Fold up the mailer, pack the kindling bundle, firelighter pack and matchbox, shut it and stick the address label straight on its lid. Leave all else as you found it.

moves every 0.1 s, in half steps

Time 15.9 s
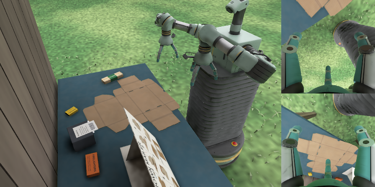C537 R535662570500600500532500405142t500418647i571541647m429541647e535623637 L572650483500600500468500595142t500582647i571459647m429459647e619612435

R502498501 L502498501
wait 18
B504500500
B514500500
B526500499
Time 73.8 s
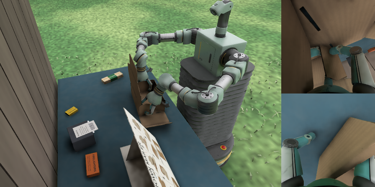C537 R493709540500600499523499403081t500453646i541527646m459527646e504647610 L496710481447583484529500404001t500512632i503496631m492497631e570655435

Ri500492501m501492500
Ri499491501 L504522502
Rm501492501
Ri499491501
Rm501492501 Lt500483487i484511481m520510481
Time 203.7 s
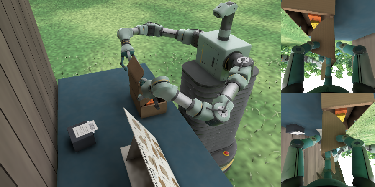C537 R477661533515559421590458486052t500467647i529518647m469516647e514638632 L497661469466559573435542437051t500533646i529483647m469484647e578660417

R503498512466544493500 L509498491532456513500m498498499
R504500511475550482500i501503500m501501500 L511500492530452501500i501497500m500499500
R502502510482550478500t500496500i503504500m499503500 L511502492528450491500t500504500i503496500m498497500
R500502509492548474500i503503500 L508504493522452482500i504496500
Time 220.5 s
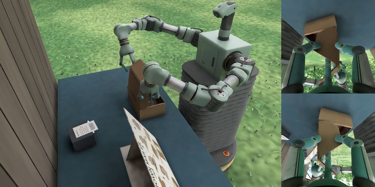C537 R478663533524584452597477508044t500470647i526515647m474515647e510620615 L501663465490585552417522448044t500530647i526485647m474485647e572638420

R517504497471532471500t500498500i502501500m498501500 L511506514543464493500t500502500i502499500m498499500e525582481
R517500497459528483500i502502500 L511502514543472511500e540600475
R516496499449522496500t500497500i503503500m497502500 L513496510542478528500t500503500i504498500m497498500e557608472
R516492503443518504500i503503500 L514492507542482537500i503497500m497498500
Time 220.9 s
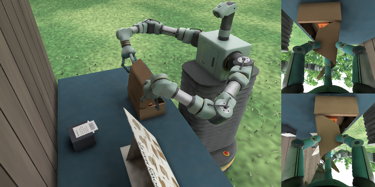C537 R480664532523568430594465497048t500468647i528516647m472516647e512630627 L502664467476568570427534441048t500532647i528485647m473484647e579654415

R513492506444520507500 L513492501542480537500m498499500
R507496510450526503500 L510496498540474532500
R504498511459534494500t500496500i504504500m497502500e537552563 L510500493537466520500t500504500i504496500m497498500
R501500512466542482500 L509502491537458506500
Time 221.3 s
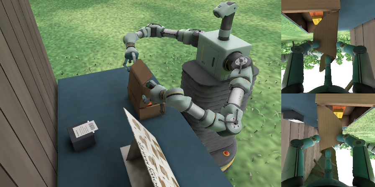C537 R481662532509542410594466494053t500466647i531517646m471517647e519643641 L503662467453542577430535438053t500534647i531483647m471483647e592672412

R501504512476548476500 L509504491533454496500t500503500
R502506510485550471500 L510504493528452487500i502497500
R504506506496546471500 L508504497522454482500
R505504503504542473500i500501500 L507504499515458476500i500498500
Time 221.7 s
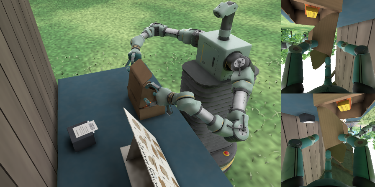C537 R481663534488533406581449472059t500463647i534520646m468519647e525643650 L504663465433533567452550428059t500537647i534481646m468481647e602680412

R506504501511538472500 L505504503509462471500i499498500
R505504498519534469500i499500501 L505506504504466462500i498499500
R505504498525532465500 L503506504501468456500
R502506496531530462500e489402453 L500506504499470451500
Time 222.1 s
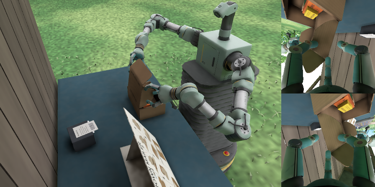C537 R481665534475545414563440450058t500463647i532519647m468519647e525625647 L504665465428545553481560423058t500537647i533480646m468481647e601676410

R500506496534528461500 L497506505496474447500i499500501
R500504496527520471500 L497504505496482461500
R501502498517510483500i501500500 Li500501501
Ri501500500 L501500503499498493500
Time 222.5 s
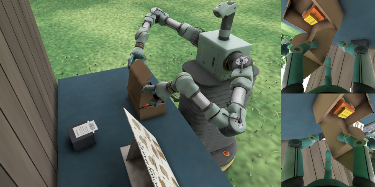C537 R481667534475563427544440433058t500463647i532519647m468519647e524614640 L504667466436563543506560421058t500537647i531481647m468481647e593667410

Ri500500499
hold
Ri500501500 Li501499500
hold
R504496497
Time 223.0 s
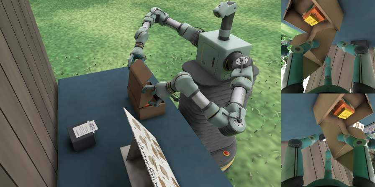C537 R481667534476564427543440433058t500463647i532518646m468519647e523614640 L504667466437564544506560420057t500537647i531482647m468481647e592666410

R505496498
Ri500502501
hold
R503498499 Li502498500
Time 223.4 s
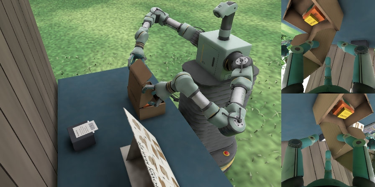C537 R481667534476564427543440433057t500463647i531518647m468519647e523613640 L504667466437564544506560420057t500537647i531482647m468481647e592666410

hold
Ri501503500
hold
R502498496503496499500 L500496504499504497500
R498496486511482496500 L491496509495518491500
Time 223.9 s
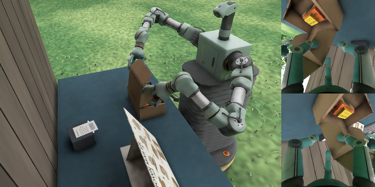C537 R481667533476564427544440433058t500463647i532518647m468519647e523613639 L504667466437564544506560420057t500537647i532482646m468481647e592666410

R499498479514472498500 L489496515492526489500
R506502483507476503500 L496502514490522498500
R518510495498486514500 L511510514491512514500m500499500
R531520504488492530500 L528520515491508529500
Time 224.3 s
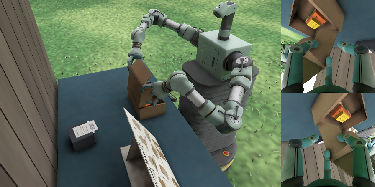C537 R481667531484567428553444436056t500463647i532519647m469513645e521615637 L503667468443567548497556417056t500537647i532482646m469486646e589664411

R542526509485494537500m499506501 L540528519491506538500m499494501
R549532509484494534500m498507502e514530535 L543532518491504538500
R549532508486496529500i501500500m498508502e508562539 L542534519492504532500i501498501m499493502
R548534507493498521500e504578535 L540534519493502523500m500492502
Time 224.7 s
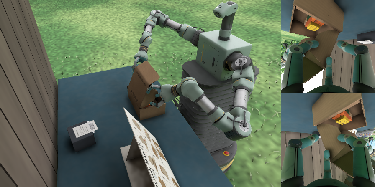C537 R488672533473556422566451443057t500463647i532519647m467513646e524621645 L509672470431556546483549414057t500537647i532481647m467486646e601673409

R540528505496500514500m499509502e502570525 L535530519493500514500
R528518502498500508500 L524520515m500491502
Ri500499500m499510502 Li500499500
Rm500511501 Lm501490501
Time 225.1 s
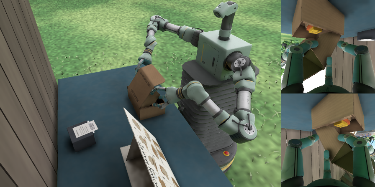C537 R492676535468552421568454443058t500463647i532519647m466513646e525631649 L513676471426552544481545413058t500537647i533480647m467486647e607677408

Li499500499m501489501
Rm500512501 Li499501499
R511502496505494498500m500513501 L507504508498504495500m501488501
R522512501514488489500 L520514509498510481500m501487501
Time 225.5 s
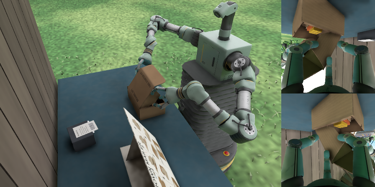C537 R492677535470553421568454443058t500463647i533518647m466514646e525630649 L514676471428553544481546413057t500537647i532481646m467485646e607677408

R531520505524484478500m501514501e491450476 L530522512496516467500
R535524510532482469500m501515501e486460469 L536526512495518454500m502486501
R536526508539482459500m501516502e476472458 L536528512496518443500m501485501
R535528505541484451500m499516502e467474443 L533530515497514435500m500485501
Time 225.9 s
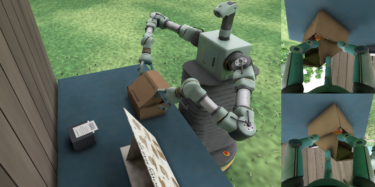C537 R498682539489572431563452440055t500463647i533518647m471516646e524624646 L521681472450571549487549414055t500537647i532481646m471483646e603671407

R534532503540490443500e462482436 L530534516501508432500
R530530501534494445500m495516502e462486434 L525532516504504435500m496485502
R527526499530498450500m493516502e463498437 L521530516505502443500
R521518497522498466500m492516502 L514520513503502460500m493485502
